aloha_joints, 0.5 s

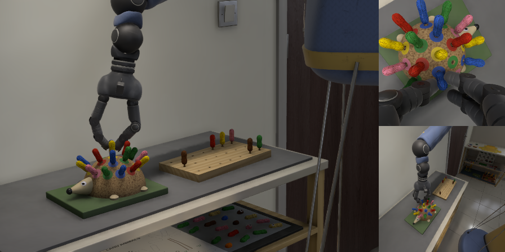R joints 80 54 -106 110 -55 -13 122, 691 -265 930, 13 21 -97, 93 30 19, 9, tips 0 -16 177, 15 12 177, -15 19 178. Torso joints 902. Base. Camera 54 1146 1357, 28 -93 -25, -96 -28 -3
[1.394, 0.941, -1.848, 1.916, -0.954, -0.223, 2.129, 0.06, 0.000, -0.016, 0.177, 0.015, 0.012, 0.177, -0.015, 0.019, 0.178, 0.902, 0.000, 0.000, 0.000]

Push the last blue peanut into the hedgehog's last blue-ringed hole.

[1.413, 0.944, -1.866, 1.924, -0.950, -0.218, 2.135, 0.09, 0.000, -0.016, 0.176, 0.015, 0.019, 0.178, -0.015, 0.023, 0.178, 0.901, 0.000, 0.000, 0.000]
